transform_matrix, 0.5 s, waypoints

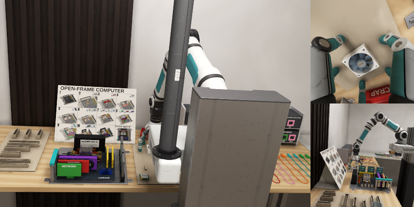R 582 126 19, -1 0 -100, 100 0 -1, 125, tips 0 -70 147, 66 -21 147, 41 57 147, -41 57 146, -67 -21 147. Base. Camera -950 377 805, 93 -15 -33, -12 -99 9
matrix: -0.004 1.000 -0.007 0.582 1.000 0.004 0.005 0.126 0.005 -0.007 -1.000 0.019; gripper: 0.125; thumb: 0.000 -0.070 0.147; index: 0.066 -0.021 0.147; middle: 0.041 0.057 0.147; ring: -0.041 0.057 0.146; little: -0.067 -0.021 0.147
base: 0.000 0.000 0.000

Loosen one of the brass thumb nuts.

matrix: -0.348 0.937 0.001 0.578 0.937 0.348 -0.002 0.137 -0.002 0.000 -1.000 0.131; thumb: 0.000 -0.070 0.146; index: 0.067 -0.021 0.147; middle: 0.042 0.057 0.146; ring: -0.042 0.057 0.146
